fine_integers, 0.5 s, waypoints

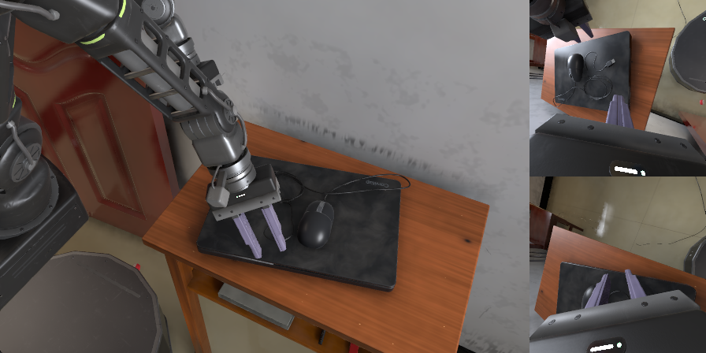R 227 -555 837, -8 -43 -90, -56 77 -32, 34. L 372 -362 892, -10 -46 -88, -2 89 -46, 0. Camera -155 -753 1513, 58 31 -75, 47 -88 0
22730,-55453,83731,8202,-27574,5921,3351,37231,-36223,89233,-65,-29515,7195,0

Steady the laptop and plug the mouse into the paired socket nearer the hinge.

29326,-52495,82565,20366,-20041,6518,3351,37203,-36233,89191,-46,-29519,7059,91
